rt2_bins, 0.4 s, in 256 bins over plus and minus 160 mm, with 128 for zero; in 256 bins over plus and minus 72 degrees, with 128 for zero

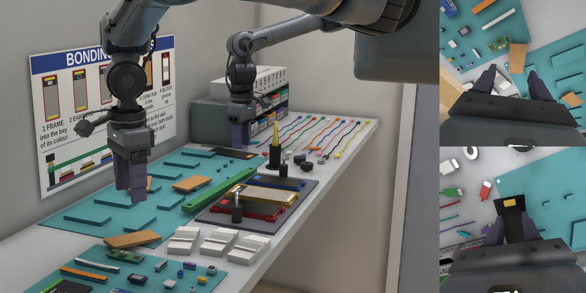R 492 -317 34, 0 0 -100, 13 99 0, 39. L 442 340 112, -1 0 -100, 82 -57 0, 67. Base. Camera -133 1186 476, 40 -87 -27, -91 -42 0

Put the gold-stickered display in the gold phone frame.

0 128 126 128 128 128 128 40 128 128 128 128 128 128 72 128 128 128
